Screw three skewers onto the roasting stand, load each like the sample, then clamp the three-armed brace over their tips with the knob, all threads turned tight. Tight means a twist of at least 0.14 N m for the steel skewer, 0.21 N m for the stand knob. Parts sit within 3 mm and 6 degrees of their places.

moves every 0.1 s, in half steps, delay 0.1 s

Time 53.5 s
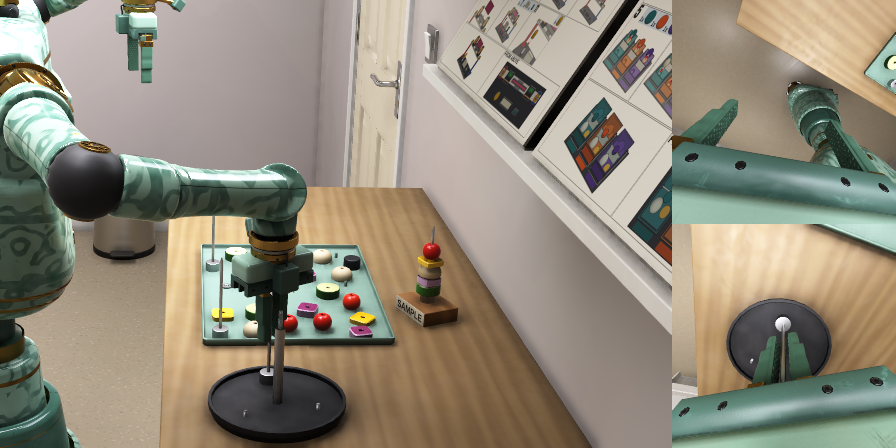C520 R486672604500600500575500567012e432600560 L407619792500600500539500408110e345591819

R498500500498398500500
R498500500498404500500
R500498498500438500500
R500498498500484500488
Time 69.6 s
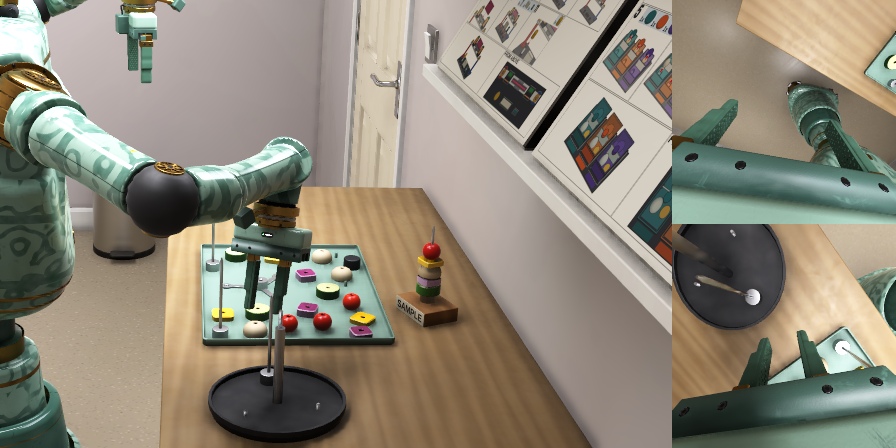C520 R480669626493597475404500528033e452610576 L407619792500600500539500408110e345591819

R444434556526456498497
R449442549524460500500
R453454545522464503500
R466474532516474503500
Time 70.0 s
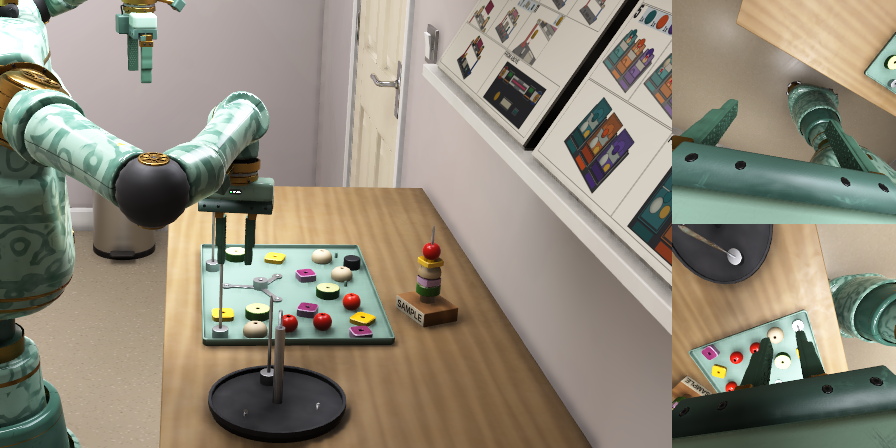C520 R469655638501600493400500497030e449607573 L407619792500600500539500408110e345591819

R479494519510486501500
R489504509506494502500
hold
hold
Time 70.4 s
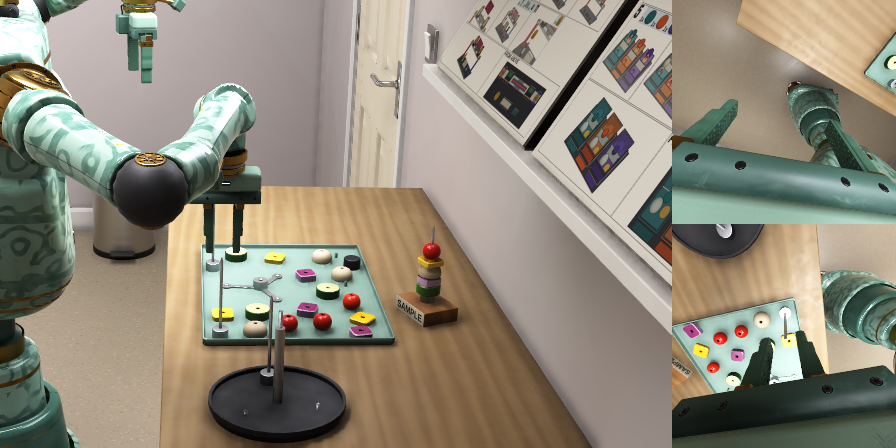C520 R464654642500600500401500487030e449606572 L407619792500600500539500408110e345591819

hold
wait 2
R502500498
hold
R500500500
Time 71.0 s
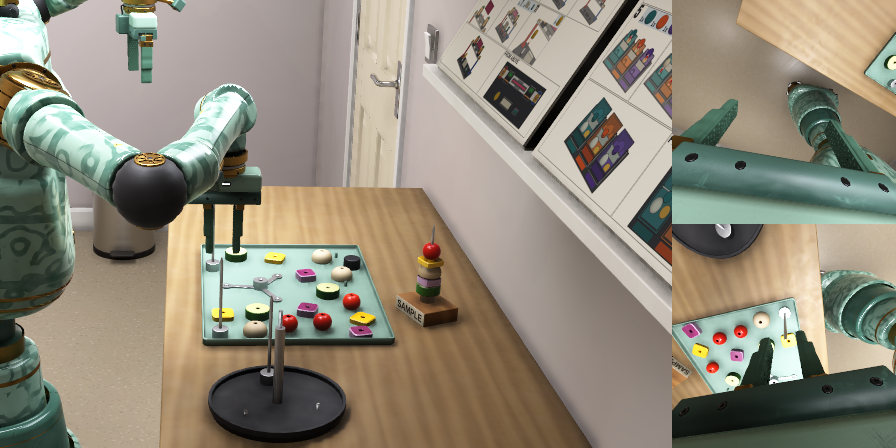C520 R465654642500600500401500487030e448606572 L407619792500600500539500408110e345591819

hold
hold
R496520504500498500500
R495544508
R496564506500498500500
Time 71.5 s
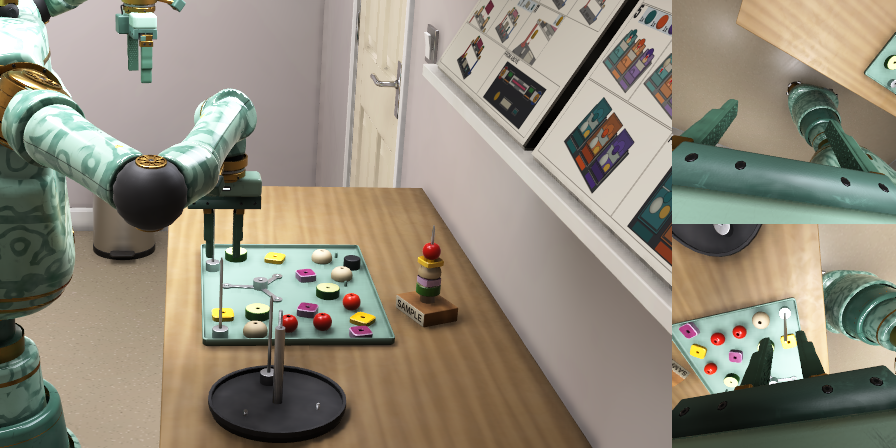C520 R464657642500600500401500486030e449607572 L407619792500600500539500408110e345591819

R500576502
R500568500
R500548500
R498524500
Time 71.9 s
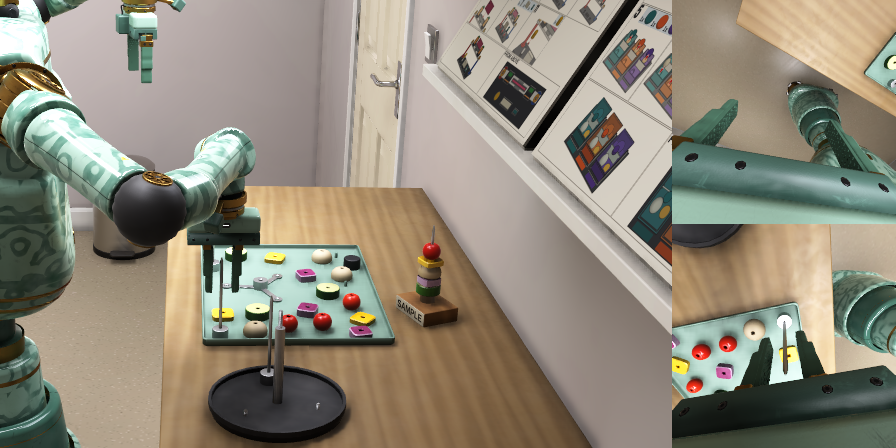C520 R464672643499600500401499485030e448613573 L407619792500600500539500408110e345591819

hold
hold
hold
R500498500500500500470
hold
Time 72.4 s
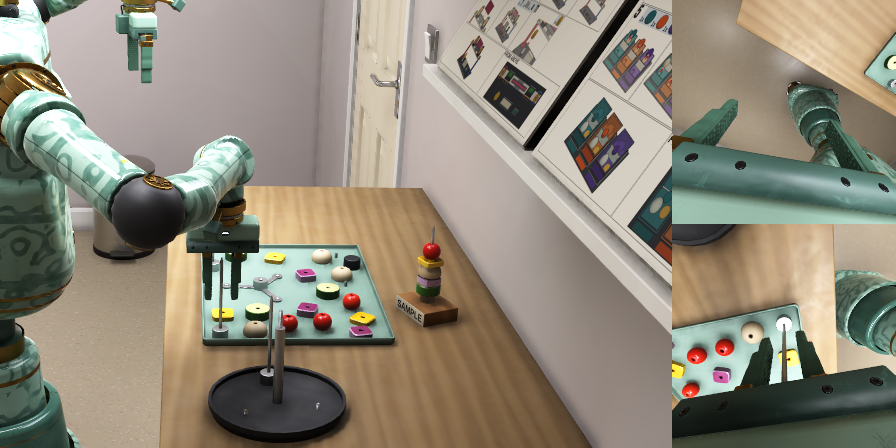C520 R464674643500600500401500485030e448614573 L407619792500600500539500408110e345591819

hold
hold
hold
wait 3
R509482489500494498500
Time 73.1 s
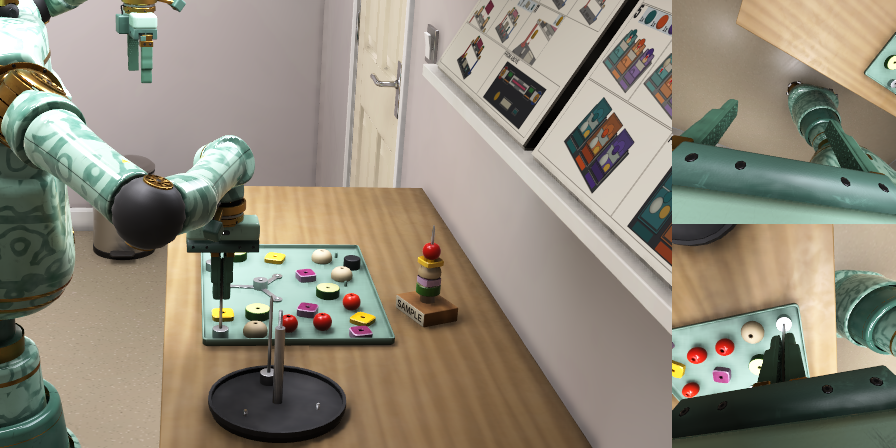C520 R464674643500600500401500485004e448614573 L407619792500600500539500408110e345591819

R520466477500488498500
R539470457500476500500
R556480438500464500500
R567486427500458500500
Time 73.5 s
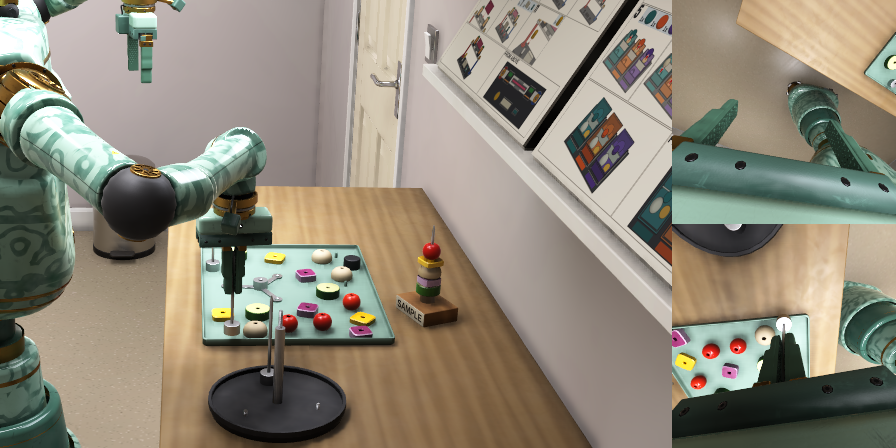C520 R471668636500600500404500471004e445610570 L407619792500600500539500408110e345591819

R569490425500458498500
R569490425500456498500
R567490421500456498500
R563490418500456498500
